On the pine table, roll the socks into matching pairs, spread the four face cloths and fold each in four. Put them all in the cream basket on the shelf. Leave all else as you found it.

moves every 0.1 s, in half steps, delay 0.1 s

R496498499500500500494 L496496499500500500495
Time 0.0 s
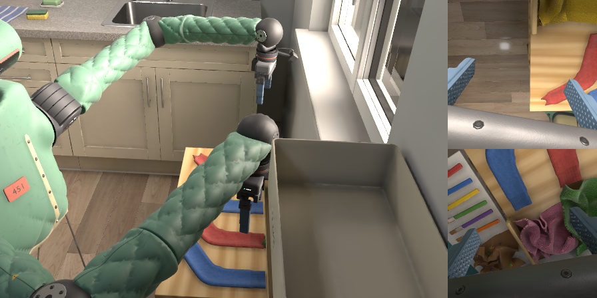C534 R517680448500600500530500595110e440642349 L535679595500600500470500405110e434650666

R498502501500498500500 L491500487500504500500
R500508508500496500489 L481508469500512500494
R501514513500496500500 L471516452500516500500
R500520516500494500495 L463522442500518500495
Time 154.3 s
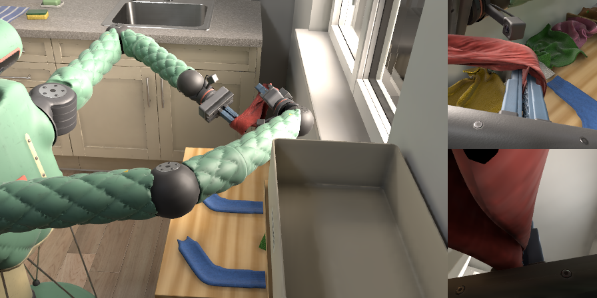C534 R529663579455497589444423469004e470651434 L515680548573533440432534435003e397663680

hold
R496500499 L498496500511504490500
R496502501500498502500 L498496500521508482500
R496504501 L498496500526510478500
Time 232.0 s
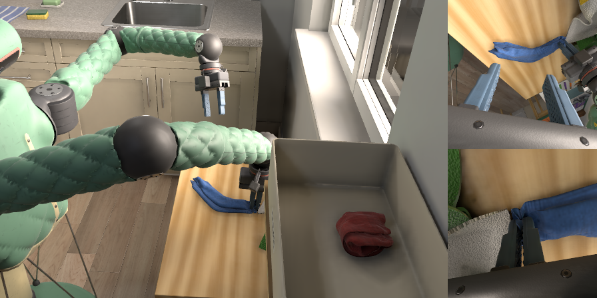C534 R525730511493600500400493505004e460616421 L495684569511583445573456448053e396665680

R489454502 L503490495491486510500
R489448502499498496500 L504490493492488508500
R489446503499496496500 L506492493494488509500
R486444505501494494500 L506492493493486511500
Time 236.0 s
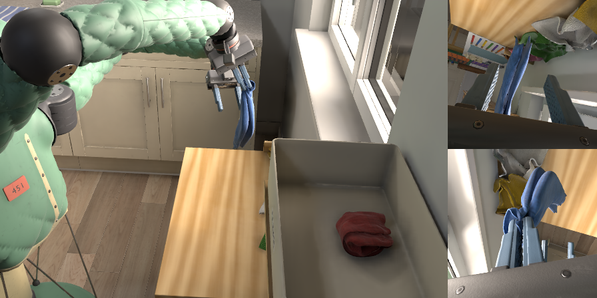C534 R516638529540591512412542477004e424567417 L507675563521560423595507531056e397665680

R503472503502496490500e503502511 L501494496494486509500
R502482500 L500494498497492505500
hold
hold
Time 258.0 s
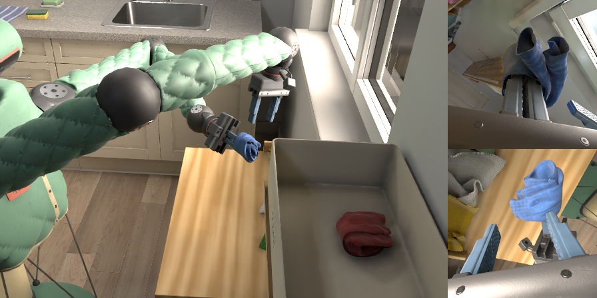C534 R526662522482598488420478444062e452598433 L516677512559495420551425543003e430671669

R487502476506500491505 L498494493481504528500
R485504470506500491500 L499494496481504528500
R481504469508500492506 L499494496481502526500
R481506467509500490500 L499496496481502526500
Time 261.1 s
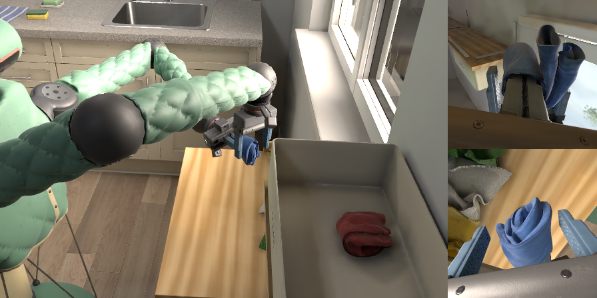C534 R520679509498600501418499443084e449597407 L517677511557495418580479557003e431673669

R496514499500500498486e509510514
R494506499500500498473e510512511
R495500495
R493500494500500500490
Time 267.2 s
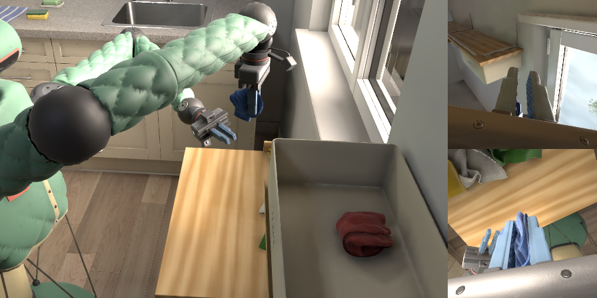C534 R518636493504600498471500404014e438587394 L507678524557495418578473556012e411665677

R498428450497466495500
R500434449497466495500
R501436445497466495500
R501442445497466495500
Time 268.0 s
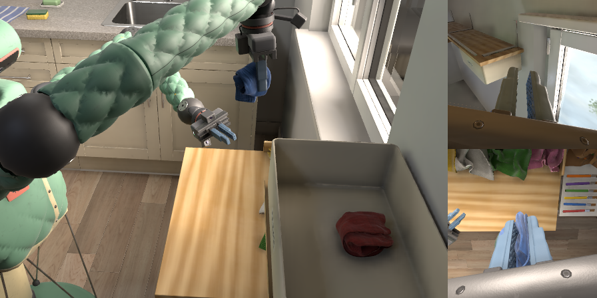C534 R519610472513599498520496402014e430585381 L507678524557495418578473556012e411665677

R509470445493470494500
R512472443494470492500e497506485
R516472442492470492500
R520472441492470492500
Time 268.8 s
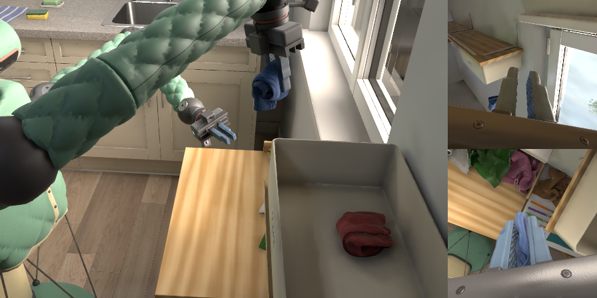C534 R528599448523597497559483421014e426588370 L507678524557495418578473556012e411665677

R537482441492470492500
R537484441494470492500
R537486443492470492500
R536490445492470492500
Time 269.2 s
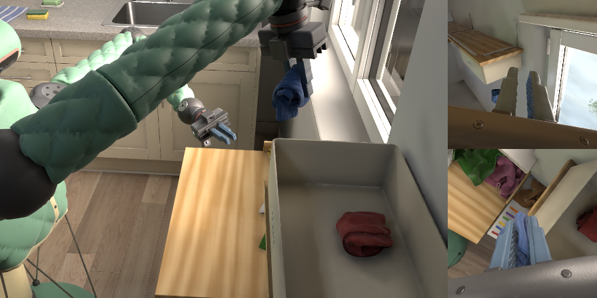C534 R536596436529596497574476437014e426591367 L507678524557495418578473556012e411665677

R538492447492470492500
R541500450490472491500e514516501
R545506449488474489500
R550516448486472488500
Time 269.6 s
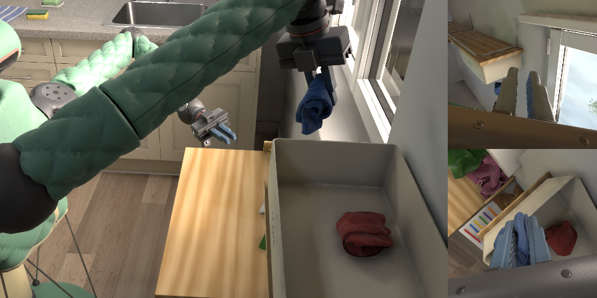C534 R545595425535594498584468456014e427594364 L507678524557495418578473556012e411665677

R552522447486474488500
R551528451486474488500
R548526456486474488500
R540522464486472488500
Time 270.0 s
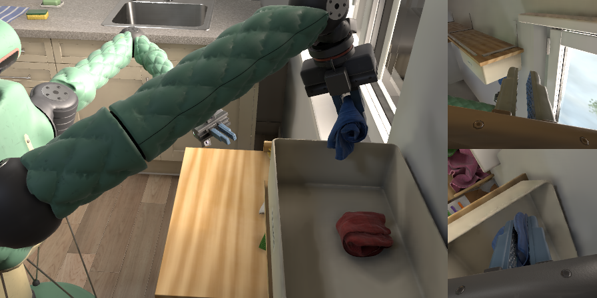C534 R556600415543590496587458476014e429599362 L507678524557495418578473556012e411665677

R531514473488474489500
R514506483492484492500
hold
R496496499
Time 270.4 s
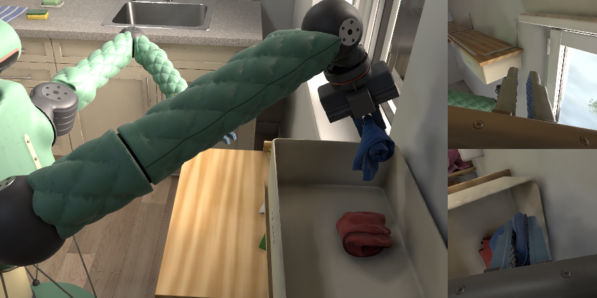C534 R564604409549587497587451495014e430603359 L507678524557495418578473556012e411665677

hold
hold
hold
R496498499
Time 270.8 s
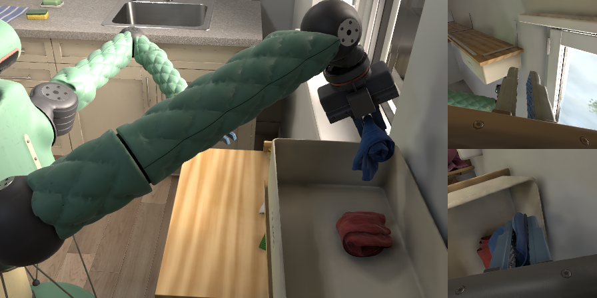C534 R564604409550587496587450495014e430603359 L507678524557495418578473556012e411665677

hold
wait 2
R502516499
R509538498
R515556496
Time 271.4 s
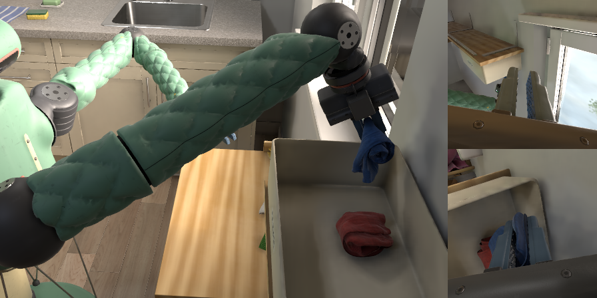C534 R564607409550587496587450495014e430603359 L507678524557495418578473556012e411665677

R517558496
R515558497
R511550498
R504540499
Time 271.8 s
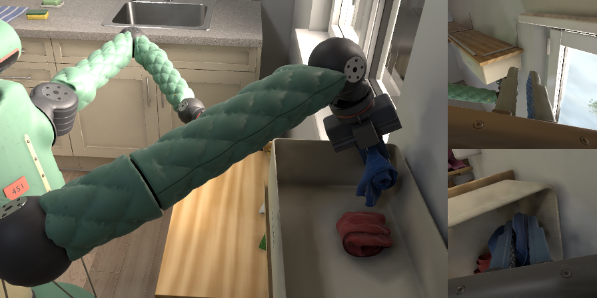C534 R568619409550587496587450495014e433609357 L507678524557495418578473556012e411665677

R500534498e510518500
R499524498
R499522498
R499520498
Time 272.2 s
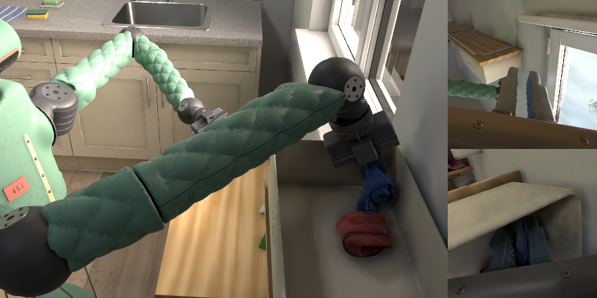C534 R569626409550587496587450495014e433612355 L507678524557495418578473556012e411665677

R499518498
R498514500
R496512499
R494510499
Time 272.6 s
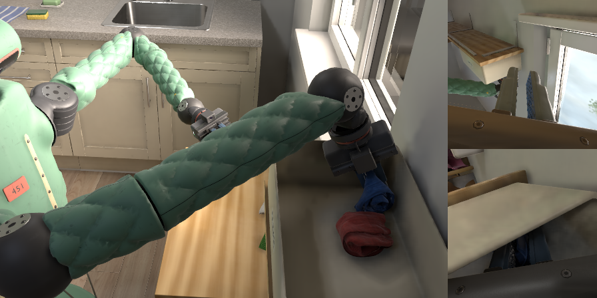C534 R570631409550587496587450495014e433614354 L507678524557495418578473556012e411665677

R492508498
R492508500
R494506501
hold
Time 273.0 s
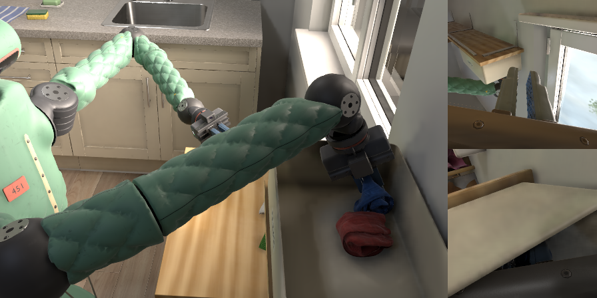C534 R569633409550587496587450495014e433615352 L507678524557495418578473556012e411665677

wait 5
R494496499502500500509
R492494498502500500520
R490492498
R490494498500500500518
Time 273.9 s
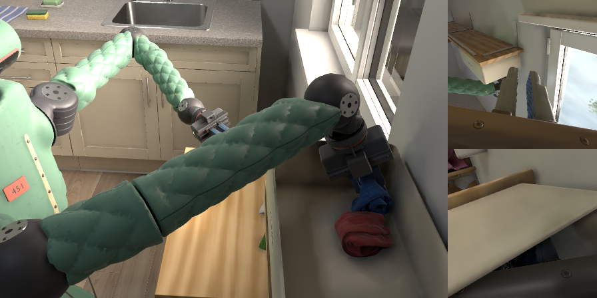C534 R568632409549587497587450495030e432615352 L507678524557495418578473556012e411665677

R488490497
R488488499500500498530
R486488499
R486488499499500496522
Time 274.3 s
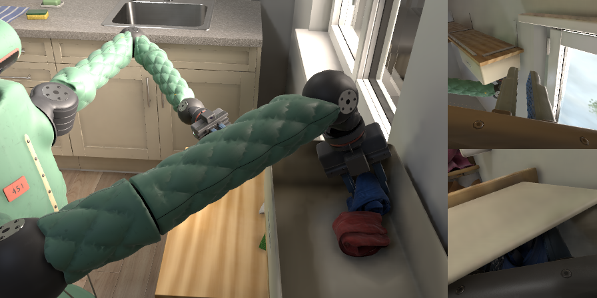C534 R566631409548588497588452495041e432615352 L507678524557495418578473556012e411665677

R486484499
R485482501501500494520
R482476500
R479472501499500494515
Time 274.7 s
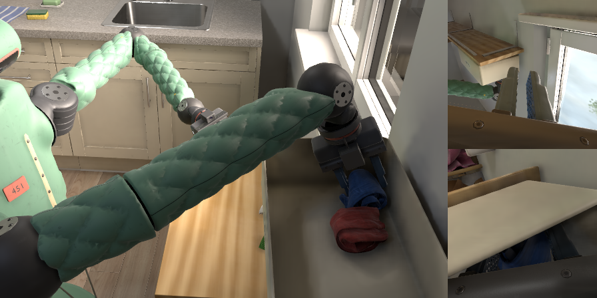C534 R564628409548588497588452495051e430613351 L507678524557495418578473556012e411665677

R479468503
R479462503
R478450505502500500500
R477440509502500509496
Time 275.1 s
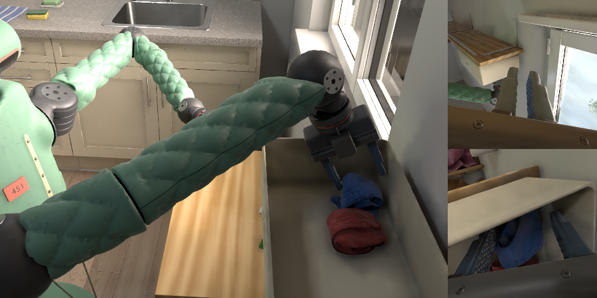C534 R560622410549587497587451496066e428611350 L507678524557495418578473556012e411665677

R478428513501500513500
R478422515499500512494
R481430512499500512500e516464553
R484444508502500511500
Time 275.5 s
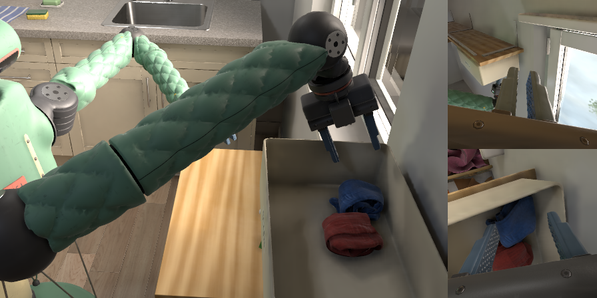C534 R556609412542591498591458495060e429604356 L507678524557495418578473556012e411665677

R489468503
R494488499500500502500
hold
hold
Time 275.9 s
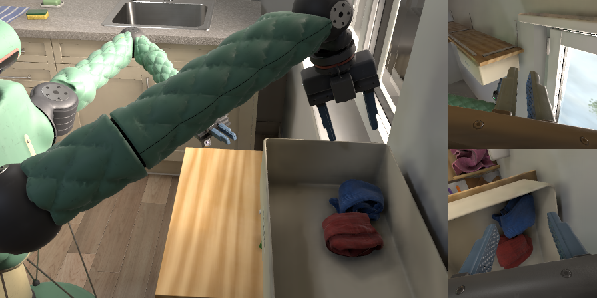C534 R554602414537593498593463495060e429599361 L507678524557495418578473556012e411665677

hold
hold
hold
hold
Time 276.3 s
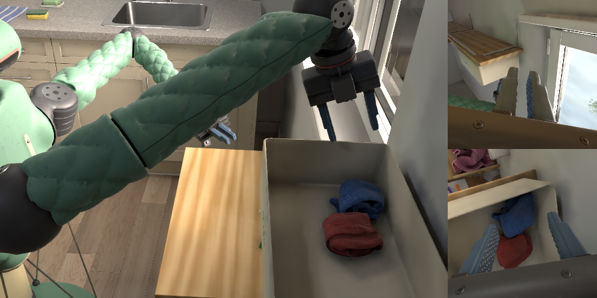C534 R554602414537593498593463495060e429599361 L507678524557495418578473556012e411665677

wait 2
R489496510503512503500 L501496504493498513500
R483496520507524506500 L503494511486494525503
R476496531509528506500 L503494515480492530500
R473498535509528506497 L503496513480492530504
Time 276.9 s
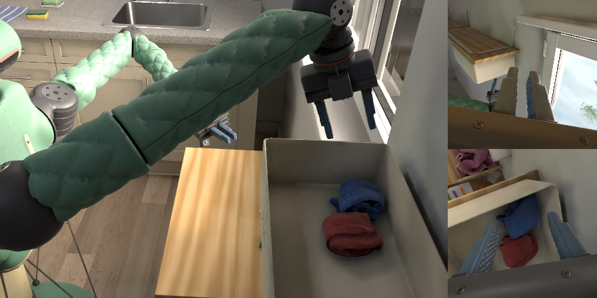C534 R553602416535594497593465487060e429598362 L508678526559496419579483559012e410665677

R471498536511528507497 L505496514480492530500
R470498538511528507500 L505494514480492530500
R469496542509528506500 L503494513480492530500
R469496544509528506500 L503496513480492530503
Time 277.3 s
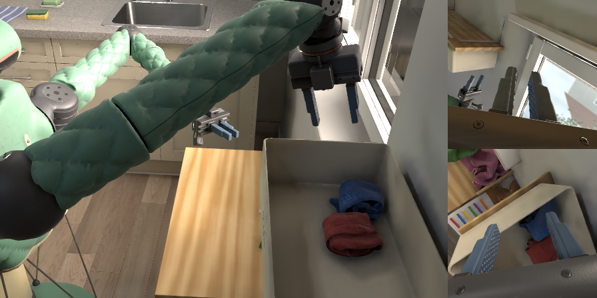C534 R547602424530595497589471466057e430596365 L509677529564498423576509564016e408663677

R470496546509528506500 L503496513478490530500
R472496547509528506500 L503494513478490530500
R474498547509528506500 L503496513479490528500e500506502
R477498544509528506500 L505496514479492528503
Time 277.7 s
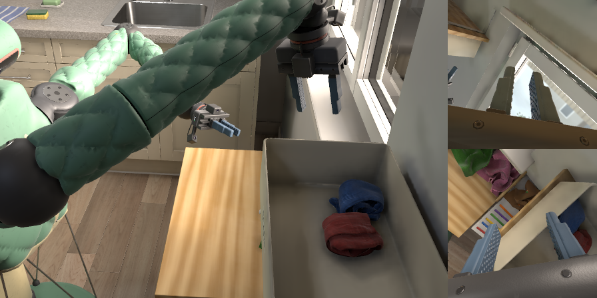C534 R542601433525597497581477447057e430594368 L510677532569501428567535565019e406662678

R479498542509528506500 L505496514479492528500
R484500541509528504497 L504496515478490530500
R486502540507528504500 L503496513479490528500
R487504538505528503500 L503494513479492528500
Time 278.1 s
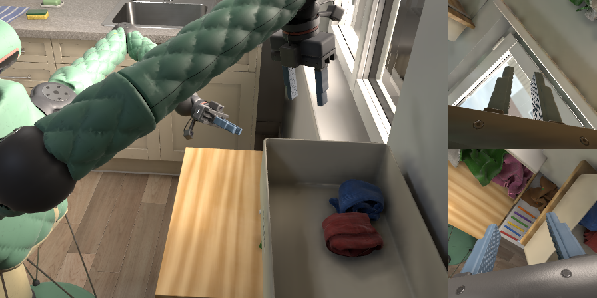C534 R538602443521598498569484430057e431592373 L512677535573505432553558562022e404662678

R486508540503530503500e514492534 L503496513479492528500
R488514540503530503500e514494534 L503496515478490530504
R488518540505530503500e515498532 L503496513479490528500
R489524538505528503500 L503496513479490528500
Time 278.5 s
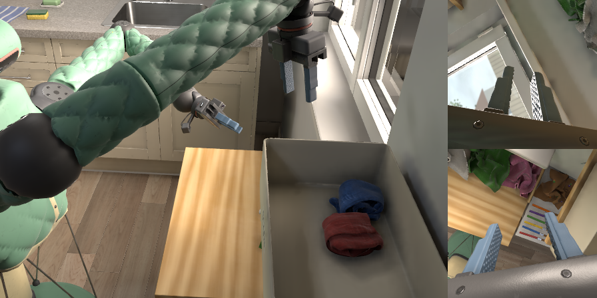C534 R536604452518598497553488416054e432590378 L513677538576510436536576554027e402660679

R491526539505528503500 L503496513479490528500
R490528541503528503500 L503496515479490528503
R490532541503530503500 L503496515477490527500
R490534541504530501497 L501496513477490527500
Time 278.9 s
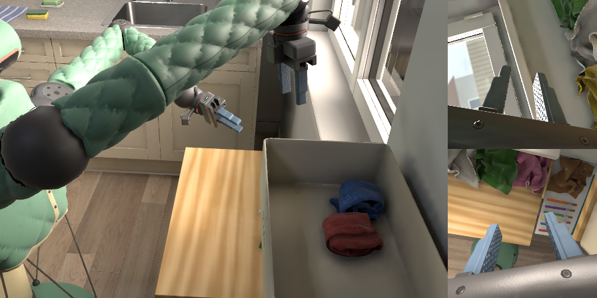C534 R535611461514599497532492406054e435589383 L514677542578517439512590541029e400659679

R492536541506530501500 L501496513479488528500
R492536539505528503500 L503498513479488526503
R492538539505528503500 L503498515479486526500
R492540539505530503500 L500500516481484526500
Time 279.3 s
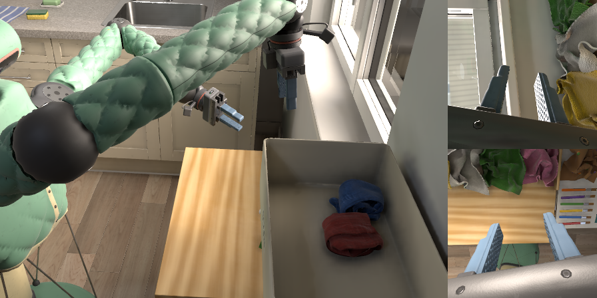C534 R534618469512599497513495401051e437590385 L515677545579522442493596527032e399658679

R492540539503530503500 L500502518483482527500e504504499
R494538540503528503500 L500502516483482527500e506510501
R494538542506528501500 L500500516481482526500
R496540540506530501500 L500502518481482528504
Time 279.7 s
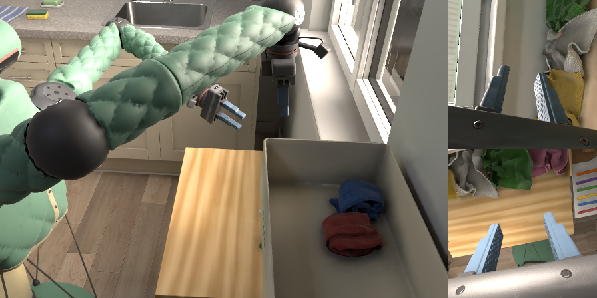C534 R533627478509600497492498400051e439591390 L515678549580530449472595512032e398658679

R497540538503530503500 L500502518481482528500
R497538538503530503500 L502502519483482527505
R498538541505530503500 L502502517483482527500
R498542541505530503497 L500502516483482527500
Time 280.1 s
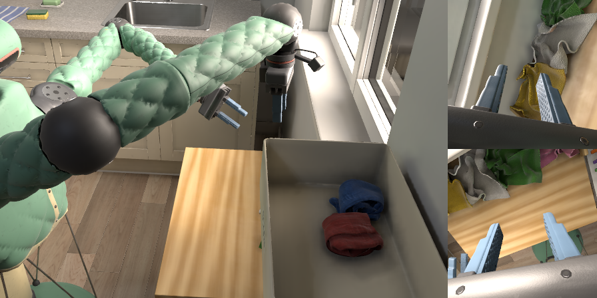C534 R533636487507600499471501404051e442593395 L516679553580540454453588494037e398658679

R500546541503528503500 L498502516483482527500
R499550545504528501500 L498500518483482527503
R501552546504530501500 L498502516483482527500
R501556546503530503500e525520549 L500502516483482527500
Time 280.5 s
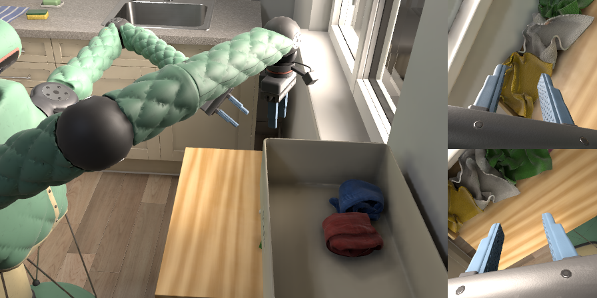C534 R533646496505600501451503413048e446595401 L516680557576550459438575477040e398658679

R501558546503528503500 L500502516483482527500
R503560548503530503500 L498502518485480527503
R503562548504530501500 L496502516485482527500
R503562546504530501500 L498500516485482527500
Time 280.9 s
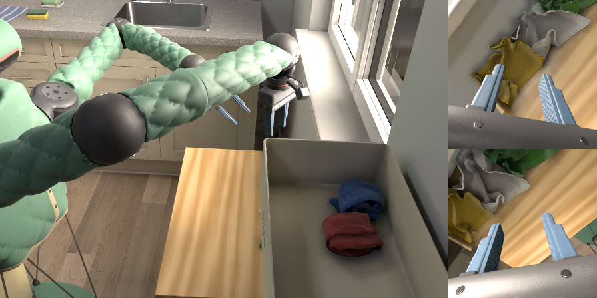C534 R534659506503600502433503426048e450598408 L516681561571560462429558459043e399658679

R503562546503528503500 L498500516485482529500
R503564546503530503500 L496500516485482529500
R504562544503530503500 L496502516485482529500
R504562542504530501497 L496502516485482529500
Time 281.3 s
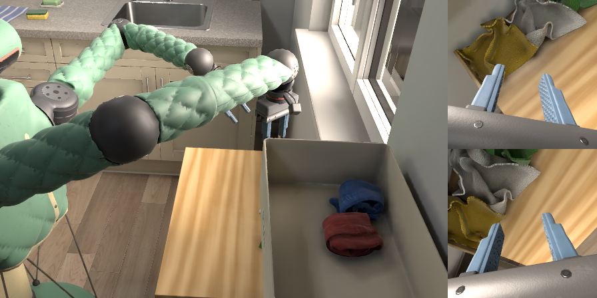C534 R536673516501600504419503442048e454604416 L517682564562569464426537444043e401658679

R504556542504528501497 L497500514485482527500
R503556540503528503497 L497500514487482528500
R504552536503530503497 L496506517495484530500
R502552535504530501500 L493512521503484530500
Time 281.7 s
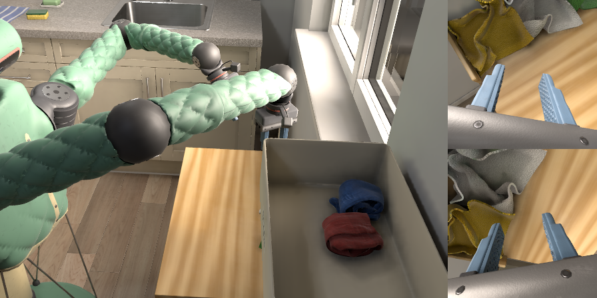C534 R537686525500600506408503461048e458609424 L516683568552577463429515432043e403659678

R502548533504530501500 L491516527509484529500
R501544531503530503500 L490520531513482530500
R502536527503528503500 L490522535516484529500
R503532523504528501500 L490522535518484529500
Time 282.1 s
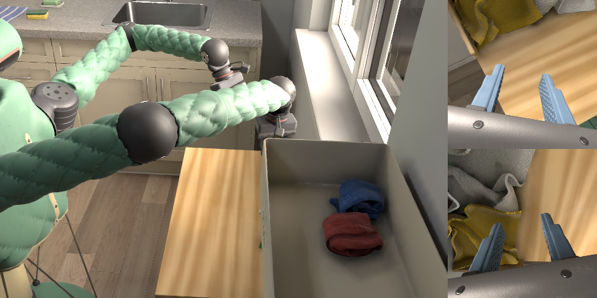C534 R538697533500600508402501482045e460614431 L515687573537589473435504424043e408660677

R501526521504530501500 L489518530518484529500
R501520515503528503500 L490514522516484529500
R498510508501516502500 L493506513510490517500
R498502501500506500500
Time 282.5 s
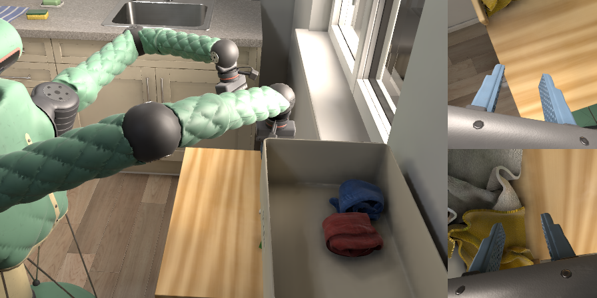C534 R539704537500599510400500503045e461617435 L513692580520597487444500417043e416663675

L496496499502500500500
hold
hold
hold
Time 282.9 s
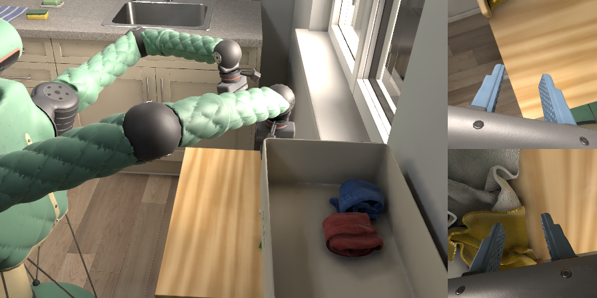C534 R539704538500599510400500506045e461617436 L513692580517598489445500416043e417664674

hold
R496496499
L498498500
hold
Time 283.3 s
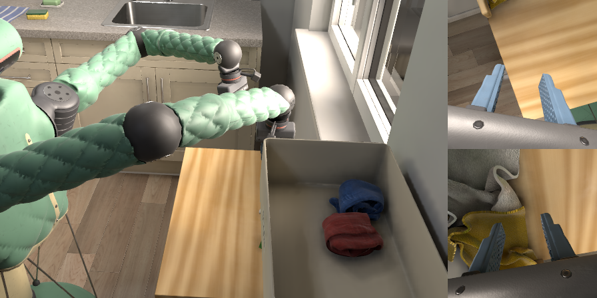C534 R539704538500599510400500506045e461617436 L513693580517598489445500416043e417664674

hold
hold
R503518511497500497497
R508540525493500494500
R511558538489500493500
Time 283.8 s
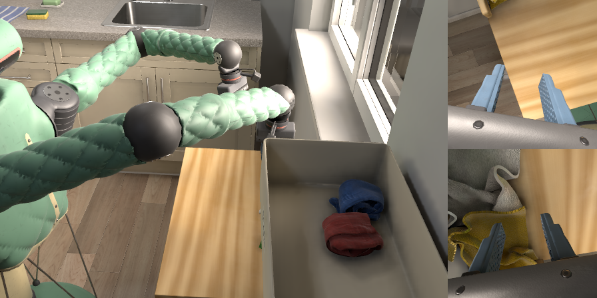C534 R540706538501600510400500506045e461617437 L513693581517598489445500416043e417664674

R513556538489500493500
R508536527e515562547
Re520566503
R499496494e523570481
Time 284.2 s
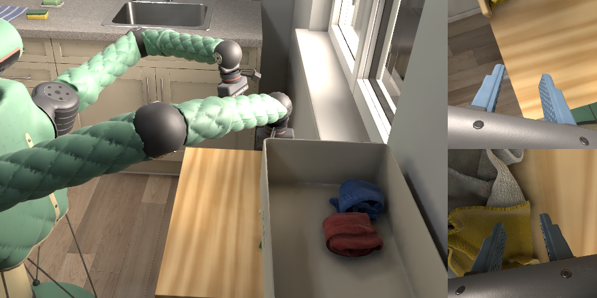C534 R542717546504600503400504505042e464627447 L513693581517598489445500416043e418664674

R497496495500500500497e522574485
R496498499500500500497e521576491
Re518578492
Re515576496
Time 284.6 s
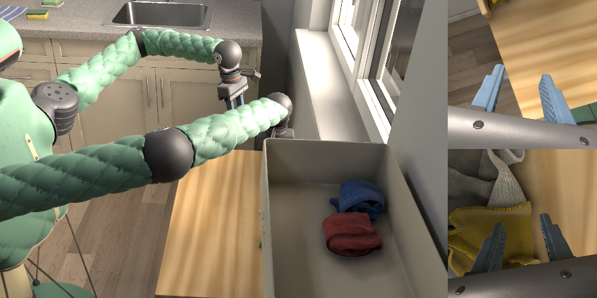C534 R542717546504600503400504505039e467636442 L513693580517598489445501416043e417664674

Re515582497
Re512580501
Re509580504
Re507574512
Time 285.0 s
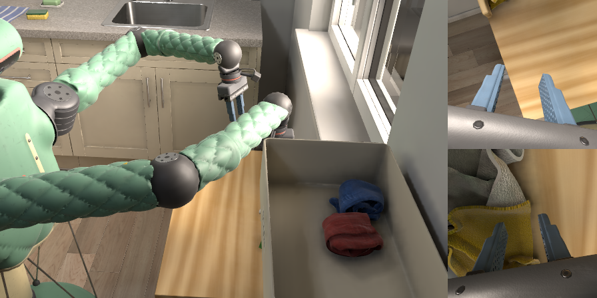C534 R542717546504600503400504505039e470654437 L513693581517598489445500416043e417664674

R501514506497500497500e504562528
R504538515493500494500e501548548
R502546517
R500542508
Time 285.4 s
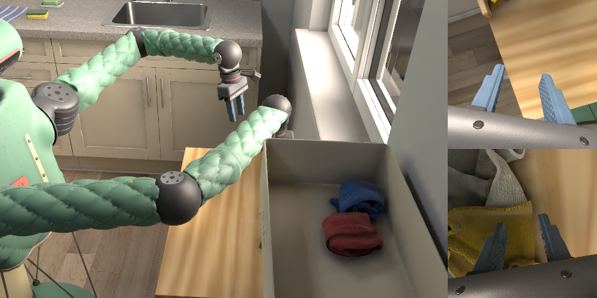C534 R543722548506600500400506505039e471662441 L513693581517598489445500416043e417664674

R500532500
R498524500
R496518499
R496512499498500500500
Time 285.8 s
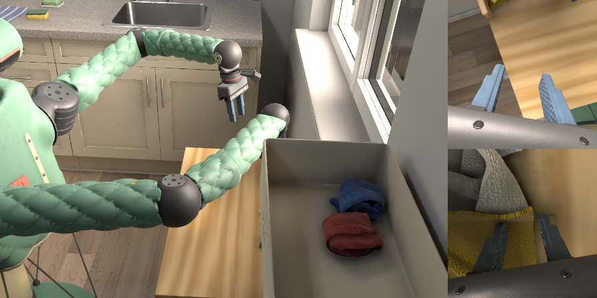C534 R544729549507600500400507505039e471665442 L513693580517598489445500416043e418664674

R498506500
R498502500500500500486
hold
R500500500500500500475
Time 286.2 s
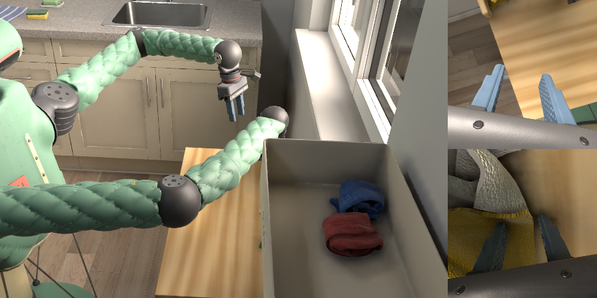C534 R543731549507600499400507505027e471666442 L513693581517598489445500416043e417664674

R502502500
R502502499502500500493
R502502499502500500493
R503502497
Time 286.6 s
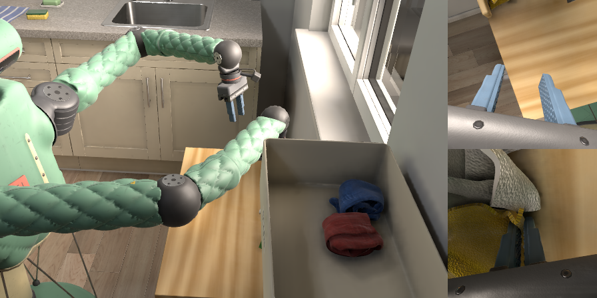C534 R544731549507600499400507505006e471666443 L513693581517598489445500416043e417664674

R505502497
hold
R500494498500500502490
R495484497
